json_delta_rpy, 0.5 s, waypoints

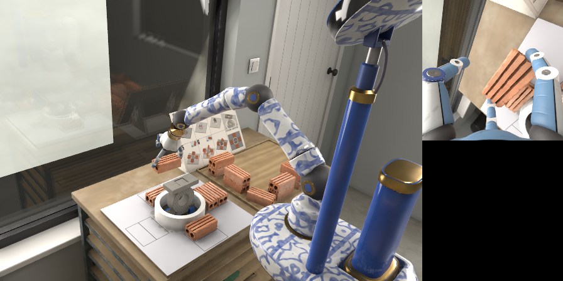R 734 88 167, 50 -5 -86, -86 9 -50, 116, tips 0 -54 147, 66 33 149, -64 32 149. Base. Camera -384 961 984, 62 -64 -46, -69 -72 7

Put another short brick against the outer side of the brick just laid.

{"arm": {"position": {"x": 6.8, "y": 78.6, "z": -67.1}, "rotation": {"roll": 0.2, "pitch": 0.1, "yaw": 5.7}, "grip": 0.72, "thumb": {"thumb_x": 0.0, "thumb_y": -0.1, "thumb_z": 0.0}, "index": {"index_x": -19.7, "index_y": -4.4, "index_z": 3.9}, "middle": {"middle_x": 20.6, "middle_y": -3.8, "middle_z": 3.2}}}
